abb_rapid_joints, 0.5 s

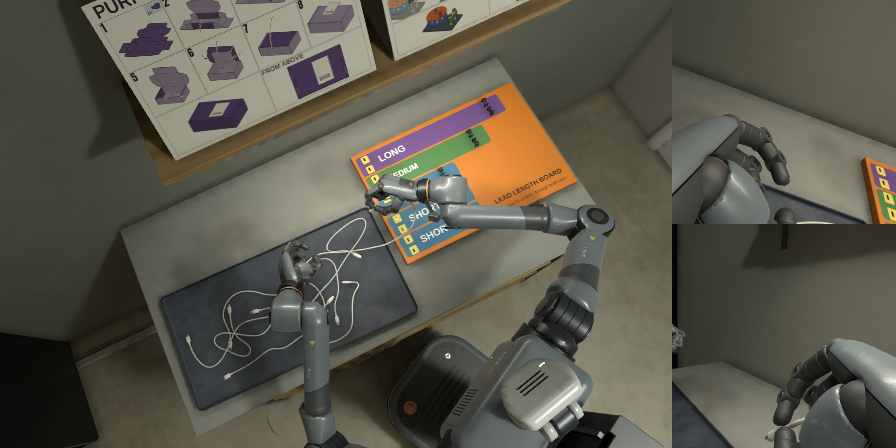R joints 5 69 -13 124 57 -23 49, 591 -214 155, 32 64 -70, 90 2 43, 0, tips 17 33 108, 24 49 109, 6 44 64, -14 42 56. L joints 44 33 -29 104 59 -67 74, 629 -18 179, -16 -78 -61, -98 3 22, 9, tips 17 -29 108, 26 -64 109, 6 -44 75, -13 -40 67. Torso joints 586. Base. Camera 325 153 1508, 22 -19 -96, -78 -62 -5
T_ROB_R: MoveAbsJ [5.2,69.1,-12.9,123.9,57.3,-23.4,48.7], vmax, fine, tool0;
T_ROB_R: g_MoveTo 0.0;
T_ROB_R: Set_thumb [16.6,33.2,107.8];
T_ROB_R: Set_index [24.1,49.2,109.3];
T_ROB_R: Set_middle [5.6,44.0,63.7];
T_ROB_R: Set_ring [-13.5,42.3,56.4];
T_ROB_L: MoveAbsJ [44.0,32.5,-28.7,104.0,58.6,-67.2,73.7], vmax, fine, tool0;
T_ROB_L: g_MoveTo 8.9;
T_ROB_L: Set_thumb [17.0,-28.7,107.9];
T_ROB_L: Set_index [25.5,-64.3,108.6];
T_ROB_L: Set_middle [5.6,-44.0,74.7];
T_ROB_L: Set_ring [-13.1,-40.3,66.6];
Set_torso [585.9];
Set_base [0.0,0.0,0.0];

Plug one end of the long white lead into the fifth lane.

T_ROB_R: MoveAbsJ [13.3,76.7,-19.2,119.3,71.8,-21.8,37.1], vmax, fine, tool0;
T_ROB_R: g_MoveTo 0.1;
T_ROB_R: Set_thumb [20.1,51.3,98.6];
T_ROB_R: Set_index [23.1,33.0,96.6];
T_ROB_R: Set_middle [5.6,44.0,63.4];
T_ROB_R: Set_ring [-13.4,42.4,56.3];
T_ROB_L: MoveAbsJ [46.6,30.3,-30.2,98.3,60.6,-65.5,68.9], vmax, fine, tool0;
T_ROB_L: g_MoveTo 9.2;
T_ROB_L: Set_thumb [17.0,-28.8,107.9];
T_ROB_L: Set_index [25.6,-64.5,108.6];
T_ROB_L: Set_middle [5.6,-43.9,74.0];
T_ROB_L: Set_ring [-13.1,-40.3,66.7];
Set_base [0.0,0.0,-0.1];
